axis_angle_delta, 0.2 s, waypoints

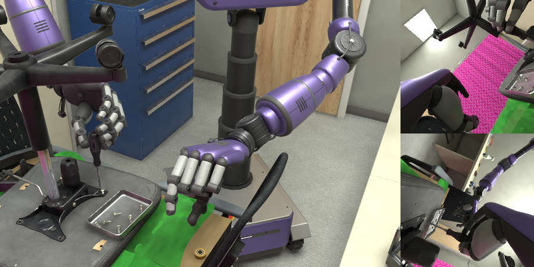R 536 -664 923, 95 -20 -24, 22 97 5, 26, tips 26 55 218, 37 106 219, 6 108 219, -21 102 213, -48 106 191. L 811 -475 846, 55 -51 -66, -27 64 -72, 45, tips 27 -33 218, 27 -132 220, 11 -76 130, -17 -70 116, -37 -68 104. Camera 1647 -705 1605, -81 26 -52, 29 96 2

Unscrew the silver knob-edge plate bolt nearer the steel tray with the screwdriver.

right position: -0.2 0.4 0.1; rotation: 0.03 -0.03 -1.00 11.2; gripper: 1.1; thumb: 0.3 2.8 -0.9; index: -0.2 -1.9 -0.7; middle: 0.1 -0.9 -0.4; ring: 0.0 0.0 0.0
left position: 0.0 0.0 0.0; rotation: 0.74 0.64 0.20 0.1; thumb: 0.0 0.0 0.0; index: 0.0 0.0 0.0; middle: 0.0 0.0 0.0; ring: 0.0 -0.1 0.0; little: 0.0 0.0 0.0
